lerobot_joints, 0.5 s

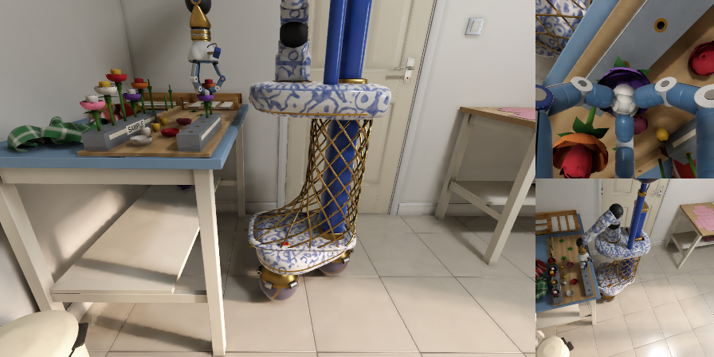R joints -81 33 -53 123 40 43 -8, 362 228 938, 0 0 -100, 99 17 0, 20, tips 0 -19 132, 15 8 132, -15 9 132. Torso joints 573. Base. Camera 167 1120 1015, -1 -92 -39, -100 1 1
{"j1.pos": -81.3, "j2.pos": 32.9, "j3.pos": -53.4, "j4.pos": 122.6, "j5.pos": 39.7, "j6.pos": 43.4, "j7.pos": -7.9, "grip.pos": 14, "thumb_x.pos": 0.0, "thumb_y.pos": -18.8, "thumb_z.pos": 132.4, "index_x.pos": 15.4, "index_y.pos": 8.3, "index_z.pos": 132.3, "middle_x.pos": -15.2, "middle_y.pos": 8.8, "middle_z.pos": 132.2, "t1.pos": 573.2, "forward.pos": 0.0, "left.pos": 0.0, "turn_left.pos": 0.0}

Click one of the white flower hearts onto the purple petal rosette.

{"j1.pos": -79.6, "j2.pos": 34.2, "j3.pos": -51.5, "j4.pos": 122.8, "j5.pos": 41.4, "j6.pos": 42.0, "j7.pos": -9.3, "grip.pos": 4, "thumb_x.pos": 0.0, "thumb_y.pos": 1.2, "thumb_z.pos": 117.3, "index_x.pos": -9.7, "index_y.pos": -5.6, "index_z.pos": 108.0, "middle_x.pos": 8.6, "middle_y.pos": -6.2, "middle_z.pos": 108.9, "t1.pos": 572.8, "forward.pos": 0.0, "left.pos": 0.0, "turn_left.pos": 0.0}
